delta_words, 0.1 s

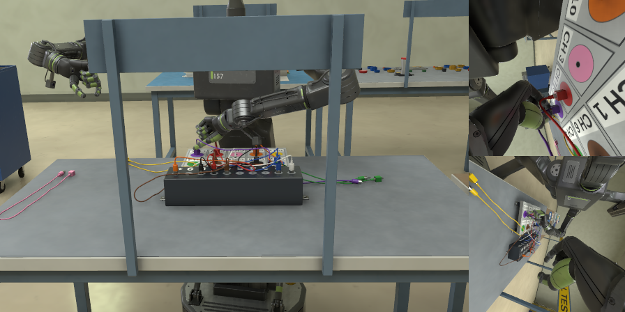R -439 259 1435, 40 51 -76, 89 -1 46, 13, tips 15 27 124, 15 66 125, 6 43 74, -10 40 66, -22 39 59. L -130 453 1503, -78 62 -5, 6 0 -100, 0, tips 12 -40 123, 16 -55 125, 6 -44 68, -9 -40 60, -21 -40 55. Base. Camera 530, -1 31 95, 100 2 0

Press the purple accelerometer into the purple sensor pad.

R near 1 tipaway 0 close 1t500500500i500500500m500500500r500500500l500500500 L right 1 down 11 near 2 tipright 1 open 1t505480492i504522490m500500498r500500498l500500498 B500500500
